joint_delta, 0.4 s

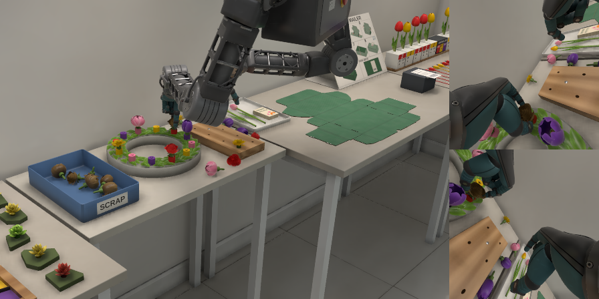R joints -17 18 -37 120 -44 -95 43, 313 -213 146, -15 -48 -87, 95 -30 0, 47, tips 15 4 125, 15 89 125, 6 44 75, -10 41 66. L joints 15 11 -51 87 20 -52 -2, 436 -63 83, 0 0 -100, -64 77 0, 19, tips 15 -23 124, 15 -70 126, 6 -44 70, -10 -40 62. Torso joints 531. Base. Camera -508 1560 866, 38 -82 -43, -90 -44 4

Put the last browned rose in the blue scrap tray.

Rt500500500i500500500m500500500r500500500 L503506504535501468508485t501493499i501507498m500500495r500500497 B500500500
